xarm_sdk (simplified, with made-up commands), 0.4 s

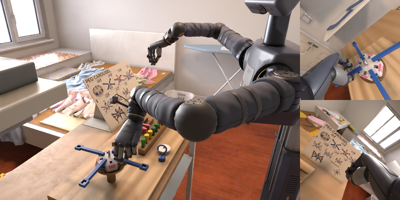R 546 -306 1147, 14 -2 -99, 98 -17 14, 0, tips 14 39 123, 21 48 125, 4 50 125, -12 51 122, -28 53 109. L 533 308 980, 0 4 -100, -22 -97 -3, 9, tips 15 -35 124, 24 -58 126, 6 -59 125, -10 -43 56, -22 -42 51. Base. Camera 328 914 1486, 17 -89 -41, -98 -19 0
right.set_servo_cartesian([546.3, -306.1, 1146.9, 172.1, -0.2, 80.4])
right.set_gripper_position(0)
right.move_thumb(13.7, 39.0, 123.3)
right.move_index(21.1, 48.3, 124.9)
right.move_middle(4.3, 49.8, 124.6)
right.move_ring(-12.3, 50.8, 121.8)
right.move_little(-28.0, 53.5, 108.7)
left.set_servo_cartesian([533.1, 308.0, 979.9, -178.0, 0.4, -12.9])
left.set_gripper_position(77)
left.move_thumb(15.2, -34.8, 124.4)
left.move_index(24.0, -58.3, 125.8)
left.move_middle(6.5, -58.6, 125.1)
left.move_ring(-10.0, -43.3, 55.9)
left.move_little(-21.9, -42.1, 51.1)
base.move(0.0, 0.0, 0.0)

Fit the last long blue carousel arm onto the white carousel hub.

right.set_servo_cartesian([546.4, -306.4, 1146.8, 172.1, -0.2, 80.4])
right.move_thumb(14.7, 42.8, 122.3)
right.move_index(21.3, 50.2, 124.9)
right.move_middle(4.3, 50.1, 125.1)
right.move_ring(-12.3, 51.6, 121.8)
right.move_little(-27.9, 53.3, 108.7)
left.set_servo_cartesian([533.1, 308.0, 980.0, -178.0, 0.3, -12.9])
left.set_gripper_position(139)
left.move_thumb(15.1, -31.1, 124.7)
left.move_index(24.2, -61.6, 125.9)
left.move_middle(6.5, -62.1, 125.4)
left.move_ring(-10.2, -42.8, 55.5)
left.move_little(-21.4, -41.4, 51.3)
base.move(-0.1, 0.0, 0.0)
